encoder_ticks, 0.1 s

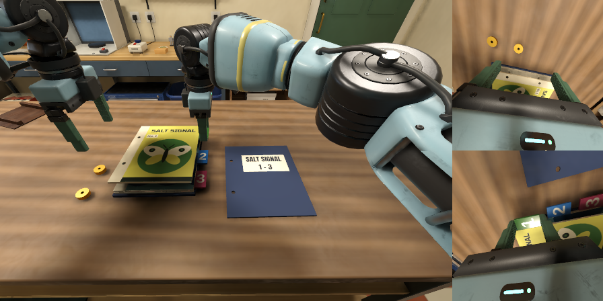R joints 139 0 -103 43 -70 91 -38, 658 -36 52, 0 1 -100, -98 17 0, 49. L joints 145 28 -97 69 -75 98 122, 626 208 108, 0 0 -100, 99 -16 0, 104. Torso joints 272. Base. Head -11 41. Camera 237 -16 341, 74 -14 -66, -19 -98 0
3634,2047,874,2540,1246,3083,1615,49,3692,2371,943,2835,1192,3163,3432,104,272,0,0,2048,1924,2515

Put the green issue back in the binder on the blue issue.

3629,2049,872,2546,1244,3077,1618,39,3692,2370,943,2835,1192,3163,3432,104,272,0,0,2048,1924,2515
